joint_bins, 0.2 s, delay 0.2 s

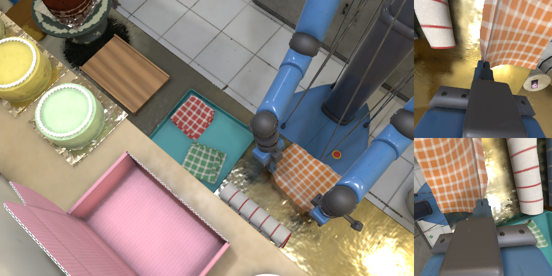R joints -16 16 86 19 -89 -68, 545 -11 925, 12 36 -92, 99 -9 9, 2. L joints -2 19 84 0 -99 -92, 565 195 921, 6 -1 -100, -99 8 -6, 2. Torso joints 776. Base. Camera 863 79 2078, -20 -26 -94, -69 72 -5

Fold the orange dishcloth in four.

128 132 126 126 126 128 8 128 131 127 128 127 128 5 128 128 128 128
